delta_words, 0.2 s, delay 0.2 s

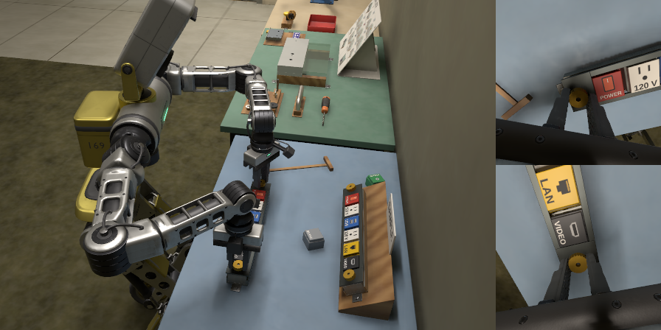R -11 869 793, 0 100 0, 98 0 -20, 24. L 51 868 1124, 0 100 0, -66 0 -75, 26. Base. Camera 1747, 1 58 81, 100 -1 0

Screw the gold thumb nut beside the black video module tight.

R right 1 cw 52 close 9 L near 1 cw 52 close 11
